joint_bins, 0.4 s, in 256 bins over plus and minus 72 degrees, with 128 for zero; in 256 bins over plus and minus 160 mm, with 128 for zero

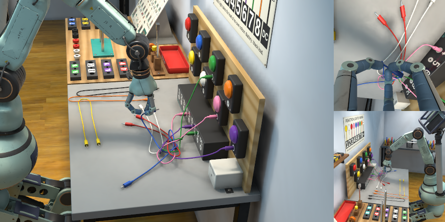R joints 9 8 114 3 39 -6, 435 -67 104, 12 -2 -99, 99 -9 12, 10, tips 0 -23 133, 8 2 136, -8 2 136. Torso joints 105. Base. Camera 202 -1495 988, 18 84 -52, 98 -19 4

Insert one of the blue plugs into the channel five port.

122 136 119 135 131 74 0 128 128 128 128 128 128 128 128 128 128 128 128 128
